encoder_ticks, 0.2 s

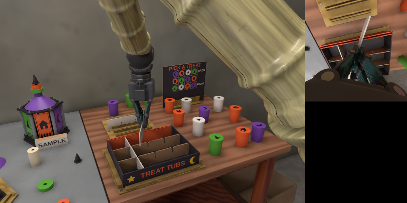R joints 135 -8 -53 118 53 -52 -3, 532 -552 915, -2 2 -100, -98 -20 1, 2. Torso joints 534. Base. Camera 288 124 1302, 27 -87 -40, -96 -29 -1
3585,1958,1440,3393,2650,1456,2014,2,534,0,0,2048

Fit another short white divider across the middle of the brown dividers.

3617,1958,1465,3424,2628,1485,1923,0,534,0,0,2048
